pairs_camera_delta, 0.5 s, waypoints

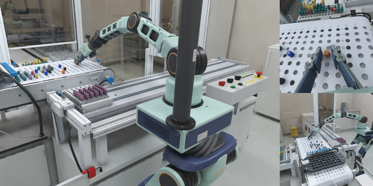R -401 -212 1518, -64 38 66, 59 -30 75, 26. Base. Camera 472, 2 -93 -37

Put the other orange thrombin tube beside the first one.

position x=+0 y=+1 z=+0 rotation rx=+0.0 ry=+0.2 rz=+0.1 grip=-14 | base forward=+0 left=+0 turn_left=+0.0
